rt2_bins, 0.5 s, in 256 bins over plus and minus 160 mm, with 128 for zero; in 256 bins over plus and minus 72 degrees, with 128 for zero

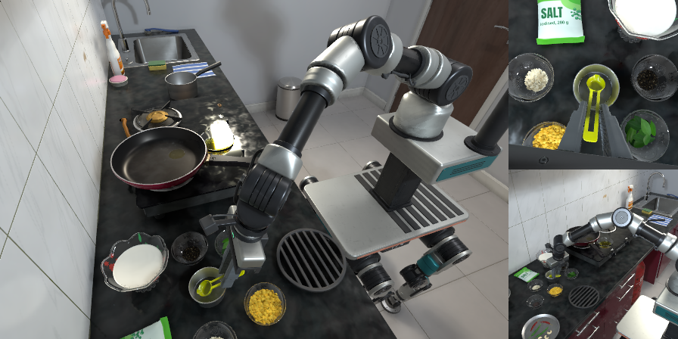R 697 215 63, 29 -3 -96, -11 -99 -1, 22. Camera 753 521 664, -26 -69 -67, -94 34 2

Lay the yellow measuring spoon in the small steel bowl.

0 128 128 126 128 128 128 170
